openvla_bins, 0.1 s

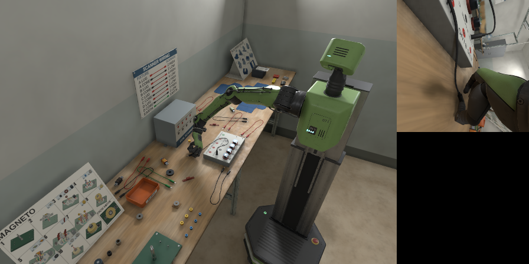R -48 140 1548, -60 78 18, 47 52 -71, 13, tips 17 27 107, 17 67 108, 6 44 75, -10 40 66. Base. Camera 1059, -1 -79 -61

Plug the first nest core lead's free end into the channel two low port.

127 129 129 127 128 130 36 128 128 128 128 128 128 128 128 128 128 128 128 128 128 128
